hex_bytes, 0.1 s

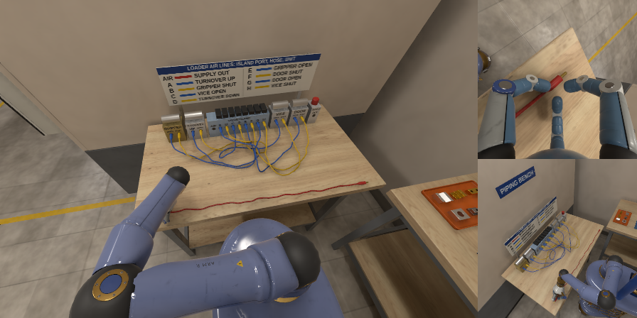R -323 686 273, -53 84 -9, -55 -26 80, 24, tips 0 -20 133, 17 10 132, -18 10 133. Base. Head -12 52. Camera 709, 0 79 62, 100 0 0

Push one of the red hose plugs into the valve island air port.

801800819800800800D3F800800800800800800800800800800800800800800
